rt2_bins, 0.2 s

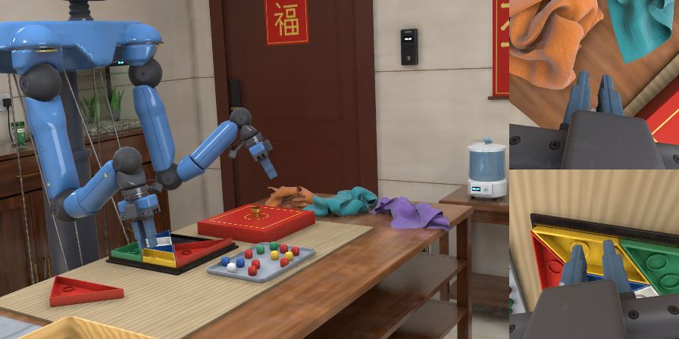R 469 -237 899, 18 2 -98, -95 -26 -18, 22. L 413 454 952, 36 26 -90, 55 -83 -2, 13. Base. Camera 1698 -1468 1386, -57 80 -18, 82 57 -6

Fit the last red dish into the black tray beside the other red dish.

0 125 98 128 108 132 178 196 128 128 128 128 128 128 218 128 128 128
